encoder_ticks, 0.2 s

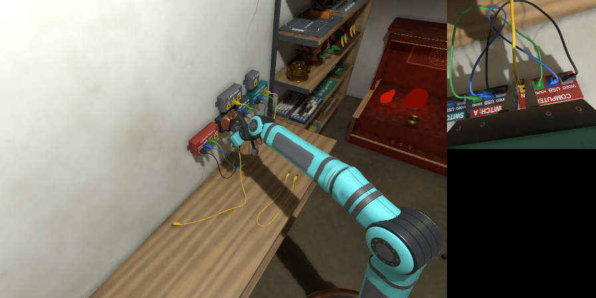R joints 18 4 95 30 38 -41, 832 -184 263, 76 7 -65, -10 100 0, 14. Camera 213 449 1037, 52 -51 -68, -73 -68 -6
2258,2089,3131,2392,2480,1585,14

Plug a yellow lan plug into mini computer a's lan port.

2254,2102,3115,2392,2481,1585,0
